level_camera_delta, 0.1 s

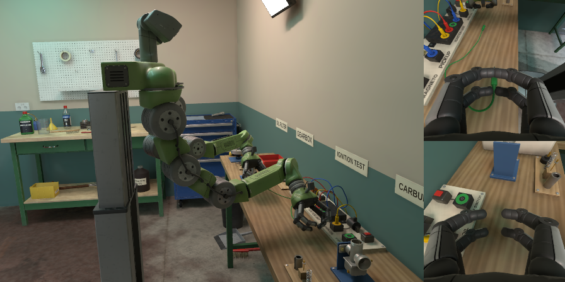R 347 533 1083, 27 64 -72, -94 0 -35, 22, tips 18 -19 130, 18 19 130, -18 19 130, -18 -19 131. L 191 490 1484, 17 62 -77, -98 0 -22, 0, tips 18 4 131, 18 -5 131, -18 -9 131, -18 9 131. Base. Camera 585, -1 20 98, 100 3 0

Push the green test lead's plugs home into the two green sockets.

R500500499500500500499i500500500m500500500r500500500 L501500498t500476476i500536462m500535465r500465465 B500500500
